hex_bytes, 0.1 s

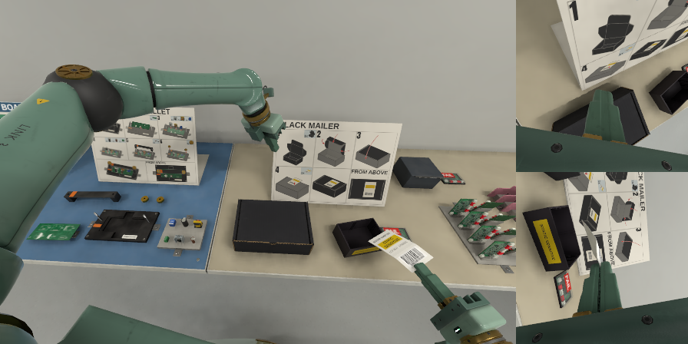R 365 478 158, -18 16 97, -8 -99 15, 0. L 49 388 484, 38 92 13, 74 -23 -63, 0. Base. Camera 633, 0 72 70, 100 0 0

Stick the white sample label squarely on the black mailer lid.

800800800800800800FFF800800800800800800FFF7678F1779
